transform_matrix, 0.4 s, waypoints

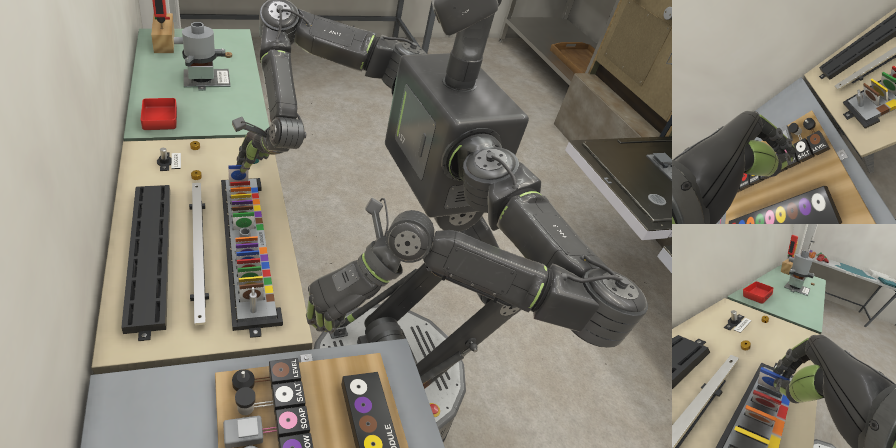R 432 -222 101, 38 -7 -92, -8 -100 5, 0, tips 15 39 124, 24 54 125, 6 53 125, -10 43 56, -22 41 51. L 382 364 206, 1 0 -100, -100 0 -1, 0, tips 15 -42 124, 24 -50 125, 6 -50 125, -10 -42 60, -22 -40 55. Base. Camera 594 897 947, -27 -69 -67, -96 28 9
right matrix: 0.920 -0.081 0.383 0.432 -0.057 -0.996 -0.073 -0.222 0.387 0.046 -0.921 0.101; gripper: 0.000; thumb: 0.015 0.039 0.124; index: 0.024 0.054 0.125; middle: 0.006 0.053 0.125; ring: -0.010 0.043 0.056; little: -0.022 0.041 0.051
left matrix: -0.001 -1.000 0.007 0.382 -1.000 0.001 -0.003 0.364 0.003 -0.007 -1.000 0.206; gripper: 0.000; thumb: 0.015 -0.042 0.124; index: 0.024 -0.050 0.125; middle: 0.006 -0.050 0.125; ring: -0.010 -0.042 0.060; little: -0.022 -0.040 0.055
base: 0.000 0.000 0.000

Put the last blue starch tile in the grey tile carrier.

right matrix: 0.924 -0.080 0.375 0.430 -0.057 -0.996 -0.071 -0.222 0.379 0.044 -0.924 0.094; thumb: 0.016 0.050 0.120; index: 0.023 0.049 0.123; middle: 0.005 0.049 0.123; little: -0.021 0.041 0.051
left matrix: -0.001 -1.000 0.008 0.382 -1.000 0.001 -0.002 0.363 0.002 -0.008 -1.000 0.206; thumb: 0.015 -0.044 0.123; index: 0.023 -0.049 0.125; middle: 0.006 -0.049 0.124; little: -0.021 -0.040 0.055
